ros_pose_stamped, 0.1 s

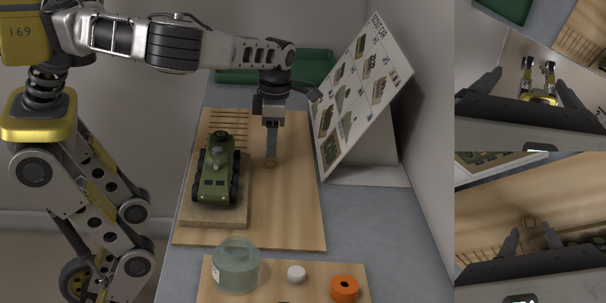R 456 -281 59, 0 0 -100, -24 -97 0, 48. L 306 152 342, 0 0 -100, 0 -100 0, 110. Base. Camera 178 -1336 662, 15 86 -50, 99 -16 1
right_pose: {position: {x: 0.4561, y: -0.2806, z: 0.0593}, orientation: {x: 0.993, y: -0.120, z: -0.001, w: 0.002}}
right_gripper: {position: 0.0483}
left_pose: {position: {x: 0.3065, y: 0.1516, z: 0.3419}, orientation: {x: 1.000, y: 0.001, z: 0.000, w: 0.001}}
left_gripper: {position: 0.1100}
base: {forward: 0.0000, left: 0.0000, turn_left: 0.000}

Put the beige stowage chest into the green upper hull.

right_pose: {position: {x: 0.4560, y: -0.2806, z: 0.0503}, orientation: {x: 0.993, y: -0.122, z: 0.001, w: 0.001}}
left_pose: {position: {x: 0.3064, y: 0.1517, z: 0.3418}, orientation: {x: 1.000, y: 0.001, z: 0.000, w: 0.001}}
